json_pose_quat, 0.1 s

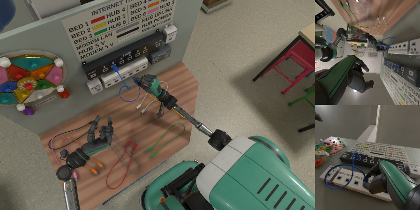R 668 4 223, 83 56 -1, 5 -4 100, 0, tips 15 36 124, 16 58 126, 7 45 63, -11 43 56, -22 42 51. L 521 237 349, 61 -65 46, 33 73 60, 17, tips 15 -25 124, 15 -69 125, 6 -43 74, -10 -40 66, -21 -39 59. Base. Camera 238 261 1099, 28 -29 -92, -55 -83 9
{"right": {"position": [0.668, 0.004, 0.223], "rotation": [0.309, 0.353, 0.618, 0.631], "gripper": 0.000, "thumb": [0.015, 0.036, 0.124], "index": [0.016, 0.058, 0.126], "middle": [0.007, 0.045, 0.063], "ring": [-0.011, 0.043, 0.056], "little": [-0.022, 0.042, 0.051]}, "left": {"position": [0.521, 0.237, 0.349], "rotation": [0.853, 0.364, 0.372, -0.034], "gripper": 0.017, "thumb": [0.015, -0.025, 0.124], "index": [0.015, -0.069, 0.125], "middle": [0.006, -0.043, 0.074], "ring": [-0.010, -0.040, 0.066], "little": [-0.021, -0.039, 0.059]}, "base": [0.000, 0.000, 0.000]}

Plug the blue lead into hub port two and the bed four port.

{"right": {"position": [0.673, 0.005, 0.220], "rotation": [0.311, 0.322, 0.611, 0.653], "thumb": [0.017, 0.051, 0.119], "index": [0.018, 0.043, 0.120], "ring": [-0.011, 0.044, 0.055], "little": [-0.021, 0.041, 0.051]}, "base": [0.000, 0.000, -0.001]}
